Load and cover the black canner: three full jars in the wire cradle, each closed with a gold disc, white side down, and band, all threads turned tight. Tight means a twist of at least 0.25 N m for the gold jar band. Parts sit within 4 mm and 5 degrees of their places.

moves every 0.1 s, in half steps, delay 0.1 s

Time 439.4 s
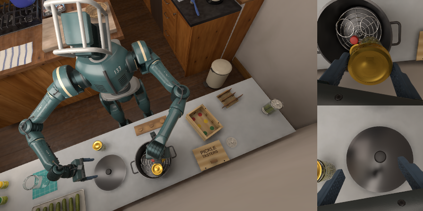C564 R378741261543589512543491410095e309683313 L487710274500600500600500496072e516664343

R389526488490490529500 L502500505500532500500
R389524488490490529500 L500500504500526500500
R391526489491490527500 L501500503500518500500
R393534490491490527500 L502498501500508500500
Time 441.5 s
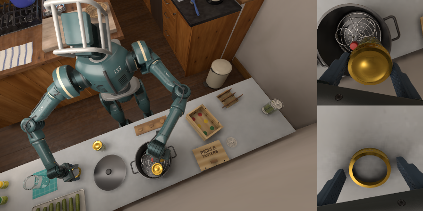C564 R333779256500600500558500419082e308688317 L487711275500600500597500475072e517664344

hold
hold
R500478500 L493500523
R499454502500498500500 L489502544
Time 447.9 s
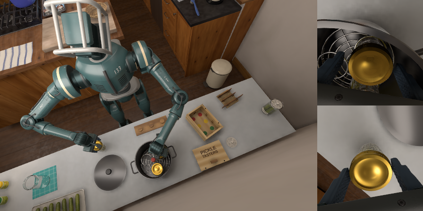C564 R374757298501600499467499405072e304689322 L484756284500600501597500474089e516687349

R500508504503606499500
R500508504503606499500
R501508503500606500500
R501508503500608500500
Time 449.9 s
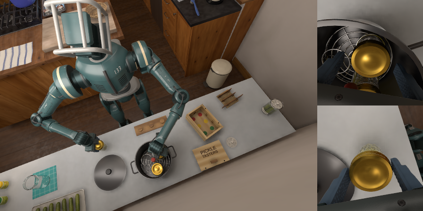C564 R374758299500600500487500599072e306700330 L484747284500600501597500474089e518683349

L497430501504494505500
L496438500506488510500
L494454499511480514500
L491468500513474518512
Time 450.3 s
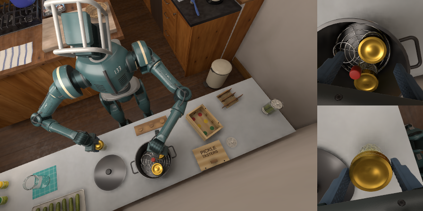C564 R374758299500600500487500599072e306700330 L483733284493600505598508484089e520677349

L488478501515472519500
L487482498515470519500
L486488497513470518500
L486492497513472518500
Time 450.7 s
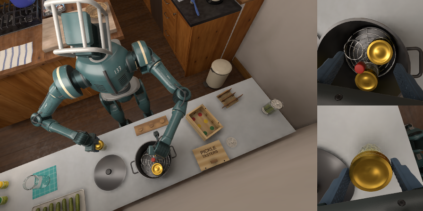C564 R374758299500600500487500599072e306700330 L480729284476596512597523508089e518678348

L487494495514472521500
L487494495514472521500
L484494496513472518500
R498502499 L485494495513470518500
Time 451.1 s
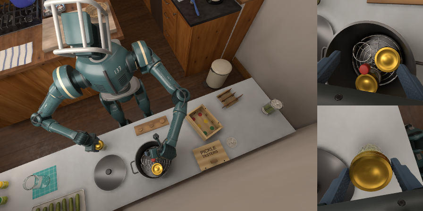C564 R374758299500600500487500599072e306700330 L477728283459590515588535532101e517680348

R498484499 L485494495514470521500
R499462497 L485494495514472521500
R503436495500498500500 L485494495513472518500
R507420495 L488492494513472518500
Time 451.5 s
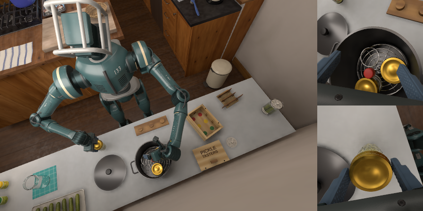C564 R374751299500600500487500599072e305698328 L474726281443581513572543554101e517683349

R512404490500496500500 L488494494512472520500
R520398488500492500500 L486494493512472520500
R537404481498488499500e537482440 L486494493514470521500
R555416472498486499500e550470424 L488492494515470519500
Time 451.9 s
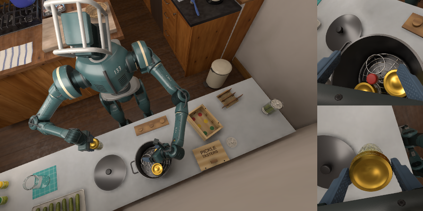C564 R379730296500600500481500598072e311695319 L471725280429570506551546573101e518687351

R573438463500484500500e567470417 L488492494513472518500
R587460457500480500500e577470420 L488492492512472520500
R593472453498480499500e579464428 L488494492514472521500
R594476452499480497500e579456437 L488492492514472521500
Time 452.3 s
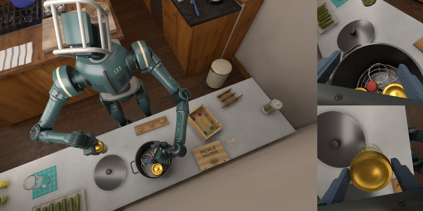C564 R399719286499600500466500594072e327688302 L468723278418557495524542587101e520691355

R593478453498480499500e580448444 L488492492512470520500
R593480453498480499500e583444452 L488492492512470520500
R594478452499480497500e583444461 L488494492515472519500
R593478451499482497500e587452470 L489492490515472519500
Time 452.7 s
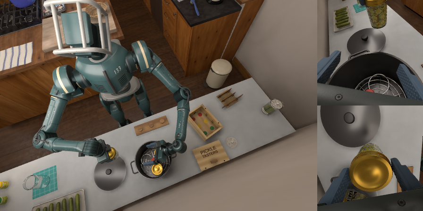C564 R417716277499600501453499588072e346677291 L466722276413547482500535593101e522696360

R593478451498482499500e593466480 L491492491512472520500
R594480452498480499500 L491492491512472520500
R593480453499480497500 L491494491514472521500
R585482456499482497500 L491494491515472519500
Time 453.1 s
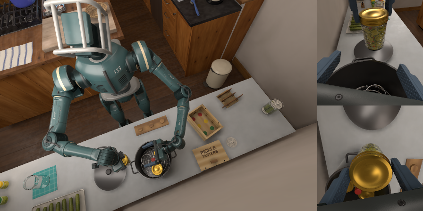C564 R438712266499600500441499581072e368670288 L464720274413536467475524594101e523700366

R566484467499486497500 L491492491513470518500
R546488476498490499500 L491492491512470520500
R522492487 L491494491512472520500
L493494492513474518500
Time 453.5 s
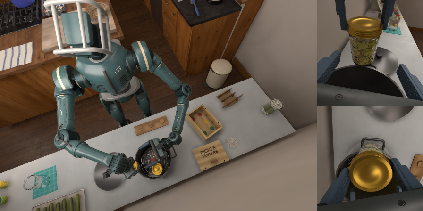C564 R448710261499600500435500576072e381666290 L462719271417527451452509587101e524703371

R500498500 L495496493511480514500
R500498500501500498500 L496498495506486510500
hold
L500500500502498501500
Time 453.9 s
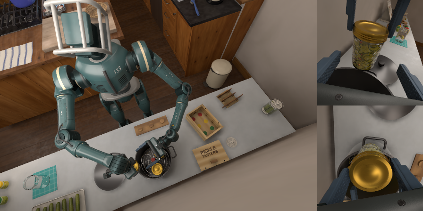C564 R448710261500600500435500576072e380666290 L461718270421524444442500581101e525704374

R499498502
hold
hold
L485508486498500499500
L469516468
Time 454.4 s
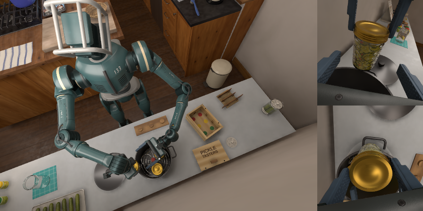C564 R448710261500600500435500576072e380667290 L460719269421524443442500581101e524705372

L457522460
L456522459
L461516467
L472510477
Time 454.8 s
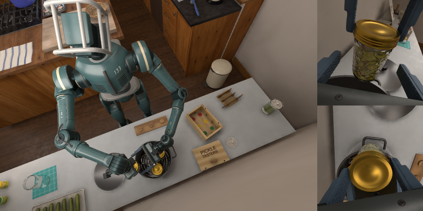C564 R448710261500600500435500576072e380667290 L452723261421524444442500581101e515707364

L485504490
hold
hold
L502500501500500500460
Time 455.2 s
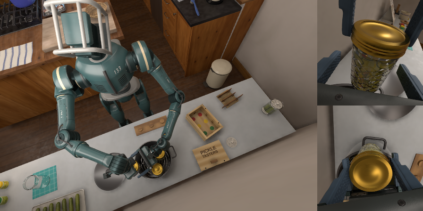C564 R448710261500600500435500576072e380667290 L449724259421524443442500581101e514707362

L500500500500500500460
L498500499500500500460
L498500499500500500461
hold
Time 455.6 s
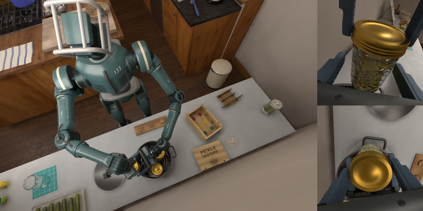C564 R448710261500600500435500576072e380667290 L449724259421524443442500581076e514707362

hold
hold
hold
hold
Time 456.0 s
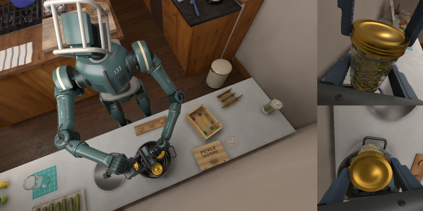C564 R448710261501600500435501576072e380667290 L449724259421524444442500581063e514707362

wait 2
R499498502502506501500
R500498500502512501500
R500498500500514500500
R499498502500514500500
R499498502500510500500
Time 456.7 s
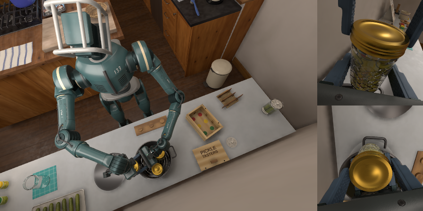C564 R449710260501600500441501581072e380667290 L449724259421524444442500581063e514707362

hold
hold
R500498500502524501500
R500498500502542501500
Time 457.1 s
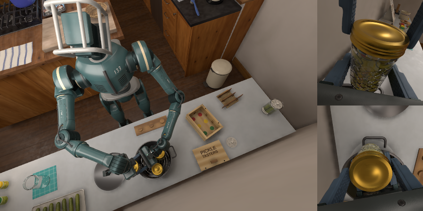C564 R448710261500600500446500584072e380667290 L449724259421524444442500581063e514707362

R499498502500530500500
R499498502500512500500
hold
hold
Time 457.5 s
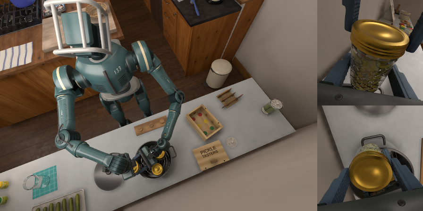C564 R448710261500600500463500593072e380667290 L449724259421524444442500581063e514707362

R500496500500532500500
R500496500500560500500
R501498498500546500500
hold
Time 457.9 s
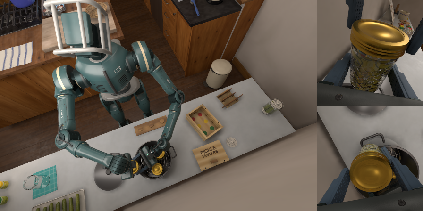C564 R448710261500600500486499599072e381667290 L449724259420524445443500582063e513707362

R501498498
hold
L497498501498496499510
L498498499498496499509
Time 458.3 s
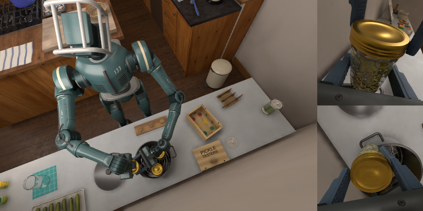C564 R448710261500600501488499599072e381667290 L449724259420524445443500582063e513707362

L500500500
hold
L504500502500498500528
L518496514
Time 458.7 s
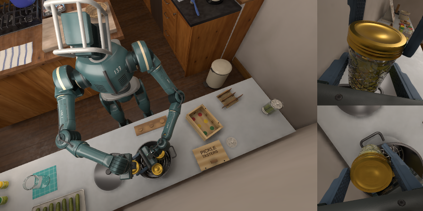C564 R448710261500600500491500600072e381668290 L449724259421524443442500581072e514707362

L536490525
L555484537
R503496504 L567484541501498498500
R510492512500496500500 L584490534505490496500
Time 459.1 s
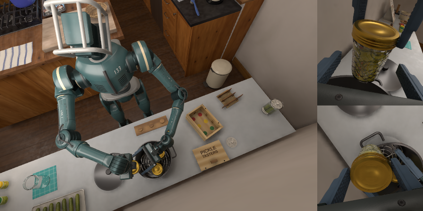C564 R448710261500600500491500600072e381668290 L459721265422524443441500581100e522705371

R519488525500490500500 L596496524507484495500
R533494546500484500500 L602500516510480494500
R542504559500480500500 L604502513513476493500
R538506553500482500500 L608504513513474493500
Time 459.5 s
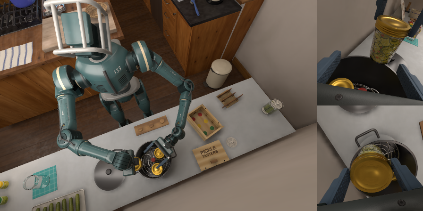C564 R454709268500600500482500598072e385668291 L480720270431532435431498572100e532699381

R528504537500486500500 L607504514511476492500
R515502519 L606502512511476492500
L606504512511476492500
L605506513513476493500
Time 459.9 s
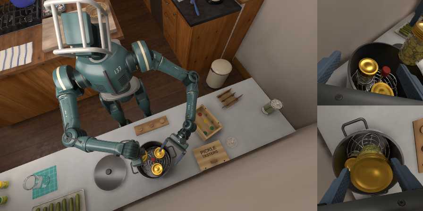C564 R459711275500600500474500596072e387668292 L504721274446541426418497558100e538692390

R499496502 L607504514513474491500
L607502514512474490500
L609504515511476492500
L605504515511478492500
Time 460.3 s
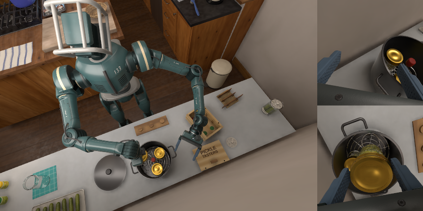C564 R459710275500600500474500596072e387668292 L528722277464551422409498540100e542686395

L596502513511478492500
L577502512510482494500
L554502509506486496500
L527502505
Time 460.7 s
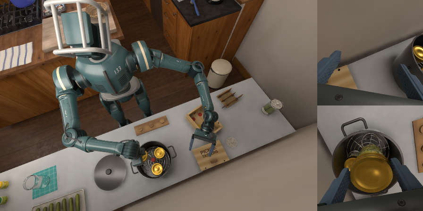C564 R459710275500600500474500596072e387668292 L547722280478558422404499527100e543683396

hold
hold
hold
L500500500
hold
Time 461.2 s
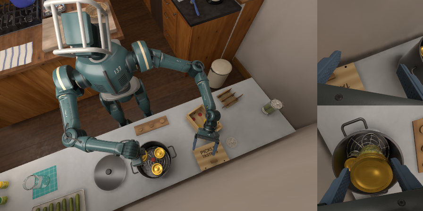C564 R459710275500600500474500596072e387668292 L549723281480559422403500525100e543683396

R499510502
R495530502
R493550501
R498564499
R500574500
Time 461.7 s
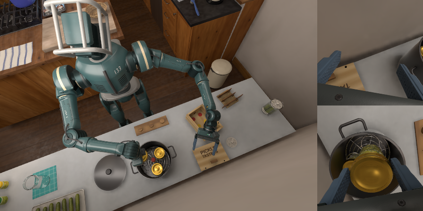C564 R458719275500600500474500596072e386674292 L549723281480559422403500525100e543683396

R499576502
R498574499
R500570500
R501566503
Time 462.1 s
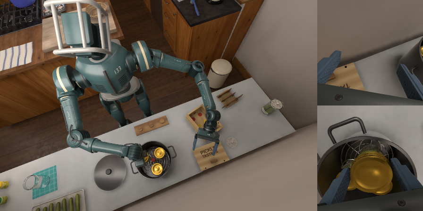C564 R458736275500600500474500597072e386682294 L549723281480559422403500525100e543683396

R499558502
R500550500
R500542500
R500534500
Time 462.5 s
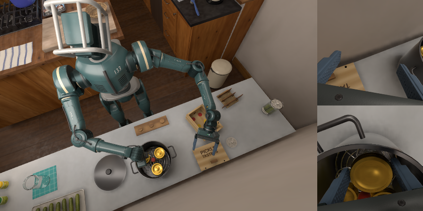C564 R458749275500600500474500597072e387687297 L549723281480559422403500525100e543683396

R500524500
R500518500498500499516
R500508500
hold
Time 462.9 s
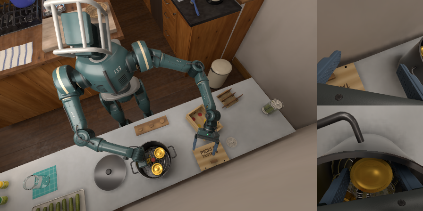C564 R458755275500600499474501597080e387689297 L549722281480559422403500525100e543683396

hold
hold
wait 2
R500476500
R500450500
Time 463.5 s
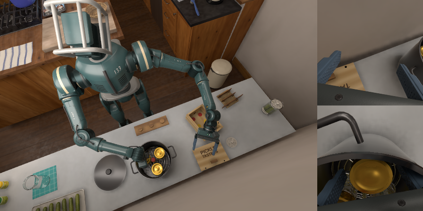C564 R458754275500600500474500597088e387688297 L549723281480559422403500525100e543683396

R500434500
R499426502502498501500
R498418499497494501500
R493420496493488501482
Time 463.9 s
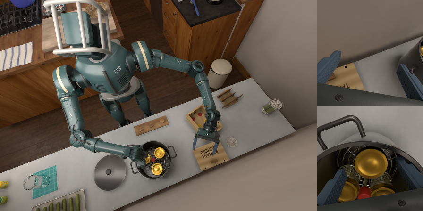C564 R458739275500600499473501596088e385681294 L549723281480559422403500525100e543683396

R481446493491478500500
R470476489487470500500
R463496488484466501500
R463502488484466501500
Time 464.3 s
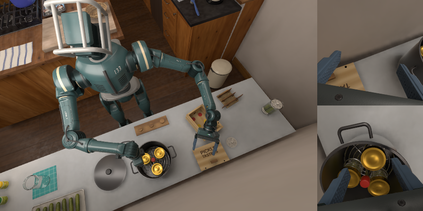C564 R453729273501599490456510589070e377677291 L549723281480559422403500525100e543683396

R462506487485466499500
R462508487483466498500
R462508487482466500500
R463508488484466501500
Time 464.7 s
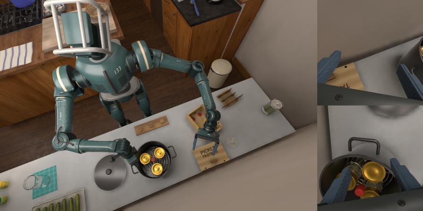C564 R444730271506597478434521572070e365677289 L549723281480559422403500525100e543683396

R463508488485466499500
R463508488485466499500
R463508488484466501500
R463508490484466501500
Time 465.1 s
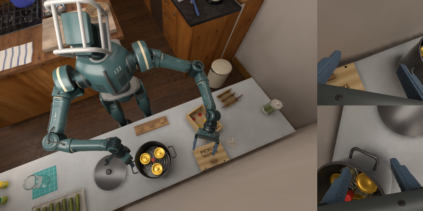C564 R436732268514594468418529549070e353677290 L549723281480559422403500525100e543683396

R464506491483466498500
R465506489483466498500
R463508488485468499500
R463508490484468501500
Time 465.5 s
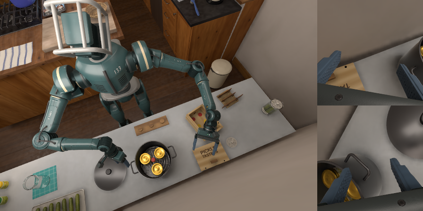C564 R428733266524589461409534522070e339676293 L549722281480559422403500525100e543683396

R464506491484466501500
R464506491485466499500
R464508491483466498500
R464508491483466498500
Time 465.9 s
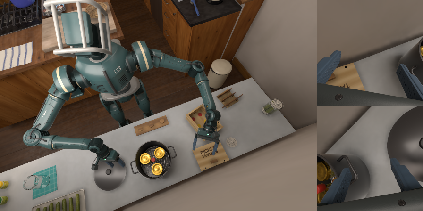C564 R420735264535584458407536494070e327676298 L549723281480559422403500525100e543683396

R464506491485466499500
R463506493484466501500e452484527
R463508493482466500500e454482528
R466506492483466498500
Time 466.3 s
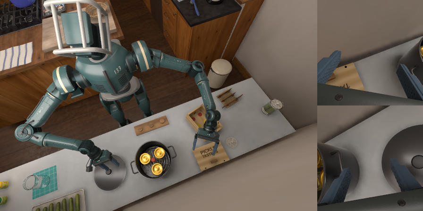C564 R412736262546578458412533465070e316673304 L549723281480559422403500525100e543683396

R463506493485466499500
R463506493484466501500
R462508494484466501500
R464508495485466499500
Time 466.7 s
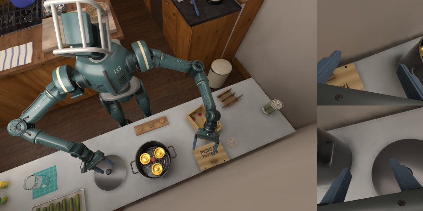C564 R405738260558572462425528440070e309669310 L549723281480559422403500525100e543683396

R469506495485470499500
R473504495487474500500e490474506
R475504496488476501500
R476506494488476501500
